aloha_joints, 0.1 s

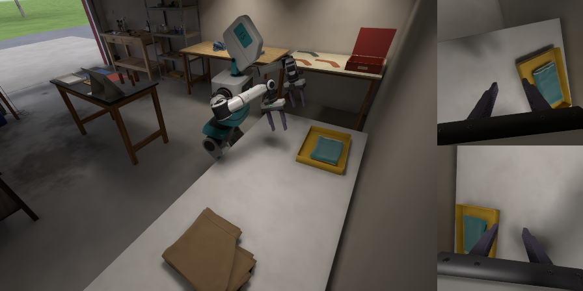R joints 121 58 -96 123 -87 91 -21, 441 -247 186, 37 -5 -93, -92 9 -37, 62. L joints 107 31 -84 107 -92 92 150, 486 88 186, 37 -5 -93, 89 -26 37, 62. Torso joints 262. Base. Camera 644 -1311 872, -40 69 -61, 88 46 -5
[1.867, 0.548, -1.463, 1.871, -1.606, 1.605, 2.622, 0.48, 2.108, 1.021, -1.684, 2.142, -1.511, 1.590, -0.364, 0.48, 0.262, 0.000, 0.000, 0.000]

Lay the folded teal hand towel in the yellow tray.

done
